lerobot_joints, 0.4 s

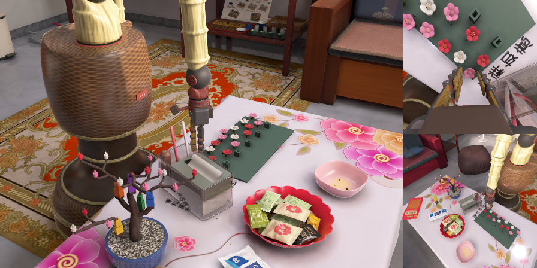R joints 4 34 49 93 -1 5 -46, 457 -32 47, -1 0 -100, 68 -73 0, 39. Torso joints 67. Base. Camera 1082 -1112 855, -42 75 -51, 87 49 -1
{"j1.pos": 4.3, "j2.pos": 34.1, "j3.pos": 48.5, "j4.pos": 92.8, "j5.pos": -1.4, "j6.pos": 4.7, "j7.pos": -46.0, "grip.pos": 30, "t1.pos": 67.4, "forward.pos": 0.0, "left.pos": 0.0, "turn_left.pos": 0.0}

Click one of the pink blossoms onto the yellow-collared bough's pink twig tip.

{"j1.pos": 4.3, "j2.pos": 35.3, "j3.pos": 48.8, "j4.pos": 91.8, "j5.pos": -1.7, "j6.pos": 4.1, "j7.pos": -45.7, "grip.pos": 30, "t1.pos": 67.4, "forward.pos": -0.1, "left.pos": 0.1, "turn_left.pos": 0.0}
